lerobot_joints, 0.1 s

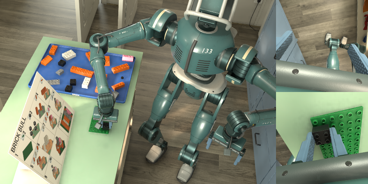R joints 83 36 -98 83 -92 84 19, 498 -202 32, -11 -6 -99, 48 -88 0, 30. L joints 108 64 -97 103 100 -97 39, 441 329 220, 0 0 -100, 0 -100 0, 110. Torso joints 367. Base. Camera 1268 391 1335, -59 -34 -74, -56 82 8
{"right_j1.pos": 82.5, "right_j2.pos": 35.8, "right_j3.pos": -97.5, "right_j4.pos": 83.1, "right_j5.pos": -92.3, "right_j6.pos": 84.1, "right_j7.pos": 19.1, "right_grip.pos": 28, "left_j1.pos": 108.3, "left_j2.pos": 64.1, "left_j3.pos": -97.4, "left_j4.pos": 102.6, "left_j5.pos": 99.8, "left_j6.pos": -97.2, "left_j7.pos": 38.7, "left_grip.pos": 100, "t1.pos": 366.6, "forward.pos": 0.0, "left.pos": 0.0, "turn_left.pos": 0.0}

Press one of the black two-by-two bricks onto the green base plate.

{"right_j1.pos": 82.0, "right_j2.pos": 35.6, "right_j3.pos": -97.7, "right_j4.pos": 82.7, "right_j5.pos": -92.6, "right_j6.pos": 83.7, "right_j7.pos": 18.9, "right_grip.pos": 0, "left_j1.pos": 108.3, "left_j2.pos": 64.0, "left_j3.pos": -97.4, "left_j4.pos": 102.5, "left_j5.pos": 99.8, "left_j6.pos": -97.1, "left_j7.pos": 38.7, "left_grip.pos": 100, "t1.pos": 366.6, "forward.pos": 0.0, "left.pos": 0.0, "turn_left.pos": 0.0}
